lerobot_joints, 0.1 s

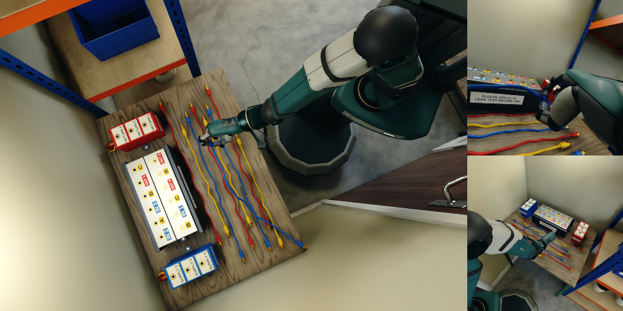R joints 51 27 134 -48 28, 428 -407 143, 55 -24 -80, 23 -88 42, 1, tips 17 35 105, 22 57 108, 6 45 62. Torso joints 657. Base. Camera 522 -269 1032, -11 -6 -99, -42 91 -1
{"j1.pos": 50.9, "j2.pos": 26.8, "j3.pos": 133.6, "j4.pos": -47.7, "j5.pos": 27.9, "grip.pos": 1, "thumb_x.pos": 17.2, "thumb_y.pos": 34.9, "thumb_z.pos": 105.4, "index_x.pos": 21.8, "index_y.pos": 57.0, "index_z.pos": 108.1, "middle_x.pos": 6.3, "middle_y.pos": 45.0, "middle_z.pos": 62.1, "t1.pos": 657.0, "forward.pos": 0.0, "left.pos": 0.0, "turn_left.pos": 0.0}

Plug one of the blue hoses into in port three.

{"j1.pos": 48.9, "j2.pos": 29.2, "j3.pos": 131.5, "j4.pos": -49.5, "j5.pos": 38.2, "grip.pos": 0, "thumb_x.pos": 19.6, "thumb_y.pos": 45.4, "thumb_z.pos": 99.9, "index_x.pos": 21.0, "index_y.pos": 45.9, "index_z.pos": 101.2, "middle_x.pos": 6.4, "middle_y.pos": 45.0, "middle_z.pos": 62.2, "t1.pos": 657.0, "forward.pos": 0.0, "left.pos": 0.0, "turn_left.pos": 0.0}
